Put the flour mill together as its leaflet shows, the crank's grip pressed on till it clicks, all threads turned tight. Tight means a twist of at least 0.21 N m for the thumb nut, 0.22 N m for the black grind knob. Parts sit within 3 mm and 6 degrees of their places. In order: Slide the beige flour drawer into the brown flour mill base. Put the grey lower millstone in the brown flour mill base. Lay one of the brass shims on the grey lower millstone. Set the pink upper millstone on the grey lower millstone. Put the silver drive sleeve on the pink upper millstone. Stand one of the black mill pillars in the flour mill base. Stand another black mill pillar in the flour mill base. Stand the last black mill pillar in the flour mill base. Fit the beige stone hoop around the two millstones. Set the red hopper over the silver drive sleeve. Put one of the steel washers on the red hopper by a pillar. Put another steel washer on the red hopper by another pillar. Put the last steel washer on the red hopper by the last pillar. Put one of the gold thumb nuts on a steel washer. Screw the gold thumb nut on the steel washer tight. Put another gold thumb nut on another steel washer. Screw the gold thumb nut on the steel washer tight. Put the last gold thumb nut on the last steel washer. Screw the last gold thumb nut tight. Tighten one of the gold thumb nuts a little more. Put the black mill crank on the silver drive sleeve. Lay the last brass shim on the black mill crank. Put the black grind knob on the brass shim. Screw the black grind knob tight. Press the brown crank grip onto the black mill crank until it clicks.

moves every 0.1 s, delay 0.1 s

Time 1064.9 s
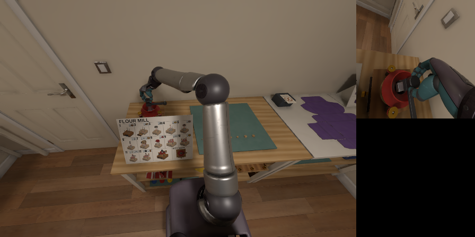C549 R451631402500600499416501554028t515525624i524567625m506568625r490540564l479540557e526553322

R501498499500541500500t502521494l501500498
R502498499500541500500t502520494i499490497m500490497r500500497l500500498
R502498499500540500500t501518495i499491497m500491497l500500498
R502498499501541500500t501516496i499492498m500492498r500501497l500500498
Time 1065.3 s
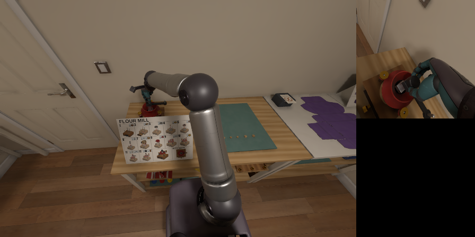C550 R445630402500600499448501585027t515525624i523567625m506567625r490540561l479540555e508547311

R501498499501541500500t501514497l500501498
R501498499501541499500i499492498m500493498r500501498l500501498
R501498499500541499500t501513497i499492498r500501498
R501498499500541500500t501512497i499493498l500501499
